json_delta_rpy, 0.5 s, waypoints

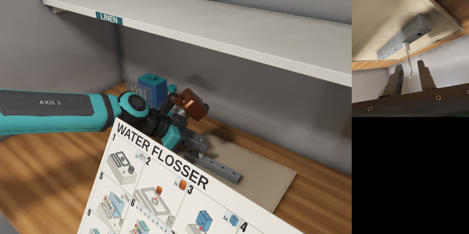R 629 -234 945, 63 -55 -54, 66 75 0, 29. Camera 92 -566 1456, 65 51 -56, 62 -79 0

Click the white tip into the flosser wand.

{"arm": {"position": {"x": 1.2, "y": 0.8, "z": -34.3}, "rotation": {"roll": 0.3, "pitch": 0.4, "yaw": 0.0}}}
